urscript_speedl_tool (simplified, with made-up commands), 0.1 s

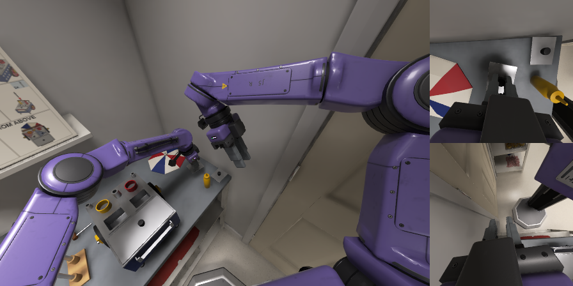R 77 310 263, 49 81 -32, -55 0 -84, 23. L -104 586 467, 16 98 14, 62 1 -78, 16. Base. Head -12 43. Camera 654, 0 68 73, 100 0 0

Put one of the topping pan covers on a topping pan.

right: speedl(in_tool([0.000, 0.000, 0.000, 0.00, 0.00, 0.00]), a=5)
right: rq_move(193)
left: speedl(in_tool([-0.061, 0.019, -0.218, 0.04, 0.01, -0.09]), a=5)
left: rq_move(255)
set_base([0.000, 0.000, 0.00])
set_head([0.00, 0.00])
